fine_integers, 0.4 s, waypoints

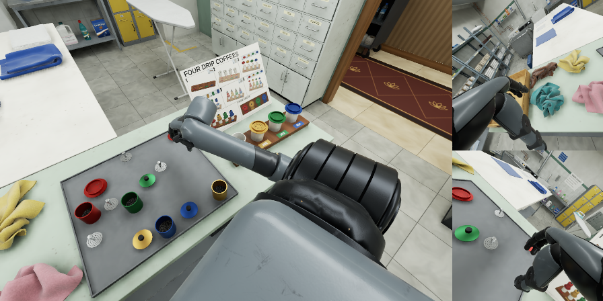R 522 -345 117, 3 0 -100, 99 -10 3, 57, tips 17 9 124, 27 83 124, 6 83 124, -13 40 67. L 429 466 364, 0 0 -100, -98 -19 0, 96, tips 17 13 122, 29 -106 123, 6 -107 125, -18 -107 121. Base. Head -52 50. Camera 97 -60 659, 39 -50 -77, -79 -62 0
52170,-34526,11692,23140,20998,301,5740,1661,942,12357,2690,8348,12444,560,8316,12429,-1309,4008,6660,42930,46560,36387,24154,-20016,-18,9600,1695,1268,12195,2906,-10599,12349,560,-10691,12459,-1799,-10700,12100,0,0,0,-9058,8807

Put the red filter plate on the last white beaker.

59577,-21577,10684,19815,24221,414,5708,1651,895,12358,2698,8327,12444,560,8321,12425,-1329,4073,6592,42931,46558,36375,24145,-20012,-12,9600,1695,1268,12195,2906,-10599,12348,560,-10691,12459,-1799,-10700,12100,0,-3,0,-9052,8806
